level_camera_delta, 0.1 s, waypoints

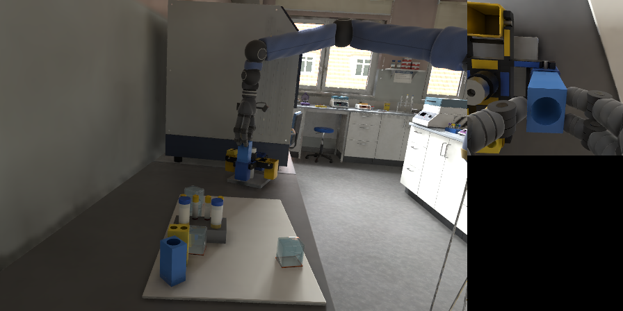R 67 259 1349, -1 100 -1, -42 -2 -91, 33, tips 0 -27 176, 15 28 178, -15 28 177. Base. Camera 463, 2 24 97, 100 -7 0

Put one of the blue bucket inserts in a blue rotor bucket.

R500505500501500499485t500514495i500489497m500489497 B500500500
